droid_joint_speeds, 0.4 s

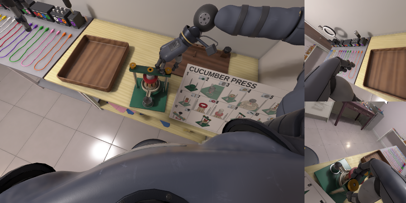R joints 89 57 -100 112 113 -54 -51, 435 -154 211, 0 -1 -100, -7 100 -1, 34, tips 15 22 125, 24 71 126, 6 71 125, -10 40 66, -22 39 59. L joints 96 55 -69 108 67 -98 62, 551 269 430, 1 0 -100, -97 -26 -1, 96, tips 15 12 123, 21 -106 124, 4 -106 125, -13 -107 122, -28 -104 102. Torso joints 771. Base. Head -12 66. Camera 108 -13 658, 40 -8 -91, -21 -98 0

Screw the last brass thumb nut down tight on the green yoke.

[-0.11, -0.61, 0.17, -0.66, 0.33, -1.28, -1.82, 0.77, 0.000, 0.019, 0.000, 0.000, -0.017, 0.000, 0.003, -0.025, 0.000, 0.000, 0.000, 0.000, 0.000, 0.000, 0.000, -0.01, 0.01, 0.00, 0.02, -0.01, 0.01, 0.01, 0.00, 0.000, 0.000, 0.000, 0.000, 0.000, 0.000, 0.000, 0.000, 0.000, 0.000, 0.000, 0.000, 0.000, 0.000, 0.000, 0.009, 0.000, 0.000, 0.000, 0.00, 0.00]
